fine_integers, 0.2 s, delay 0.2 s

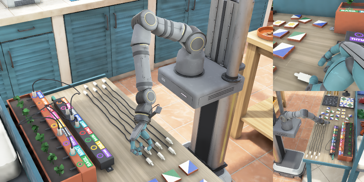R 495 291 30, -7 70 -71, 100 2 -8, 14, tips 14 21 91, 14 58 92, 5 36 62. Base. Camera 954 982 841, -44 -72 -54, -85 52 0
49493,29088,3020,-17420,-17267,-6366,1376,1382,2070,9063,1427,5768,9166,512,3643,6224,0,0,0

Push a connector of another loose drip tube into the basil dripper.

49296,31089,766,-17340,-17339,-6324,1358,1352,2072,9061,1458,5819,9167,511,3650,6283,4,-1,1
